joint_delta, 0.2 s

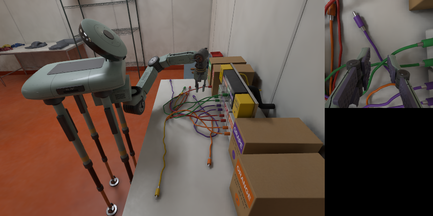R joints -60 114 70 101 -108 -107 -109, 689 60 125, 8 15 -98, 89 -46 0, 28. Torso joints 542. Base. Camera 302 -917 682, 9 82 -56, 98 -16 -8

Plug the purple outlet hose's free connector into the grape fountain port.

R468500525504506511437500 B500500500
